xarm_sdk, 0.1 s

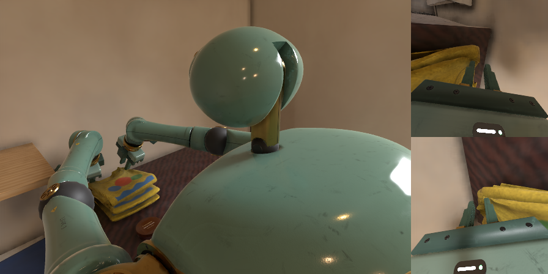R 775 -75 81, 60 8 -80, -79 -11 -60, 22. L 778 57 84, 60 -9 -80, 79 -12 61, 22. Base. Camera -71 265 487, 69 -64 -35, -70 -71 -6
right.set_servo_cartesian([774.6, -75.4, 81.4, -142.9, 0.1, -82.1])
right.set_gripper_position(173)
left.set_servo_cartesian([777.8, 57.0, 83.7, 142.7, 0.1, 81.6])
left.set_gripper_position(167)
base.move(0.0, 0.0, 0.0)

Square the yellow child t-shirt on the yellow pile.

right.set_servo_cartesian([774.1, -75.6, 91.7, -143.3, 0.0, -82.1])
left.set_servo_cartesian([776.4, 56.8, 94.1, 143.3, 0.2, 81.7])
